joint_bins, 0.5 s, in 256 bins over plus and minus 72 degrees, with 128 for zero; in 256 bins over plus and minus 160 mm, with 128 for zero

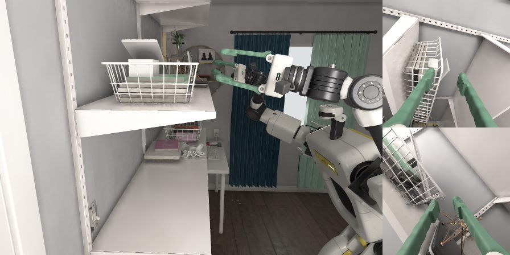R joints 138 27 -50 96 -51 -47 -137, 678 -98 1729, 90 34 28, -9 -48 87, 30. L joints 153 61 -65 77 -49 -1 8, 684 477 1740, 94 -30 17, -16 8 98, 50. Torso joints 469. Camera 741 1165 1745, 4 -97 -25, -100 -4 0

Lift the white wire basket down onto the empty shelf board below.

142 122 111 108 125 134 93 63 127 124 126 122 132 128 116 103 128
